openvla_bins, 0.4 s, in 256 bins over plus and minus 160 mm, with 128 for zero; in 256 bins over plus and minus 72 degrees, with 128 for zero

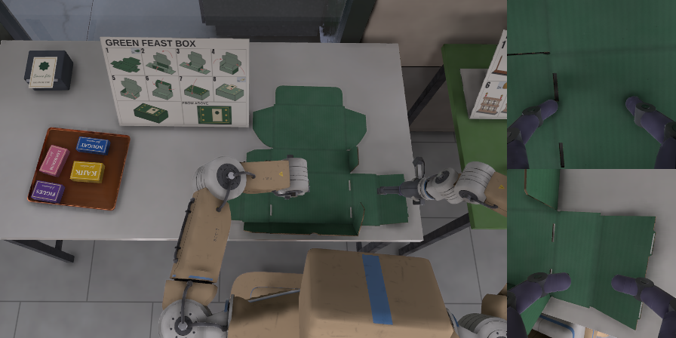R 402 69 1278, -33 12 94, 94 7 32, 40, tips 0 -29 130, 0 28 131. L 96 61 1339, 1 11 99, 100 4 -1, 76, tips 0 47 146, 0 -46 146. Base. Camera 1297, 1 -34 -94

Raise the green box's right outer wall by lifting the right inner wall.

163 138 155 128 132 128 81 128 128 128 128 128 128 128 128 128 128 128 128 124 128 128 128 128 128 128 128 128 128
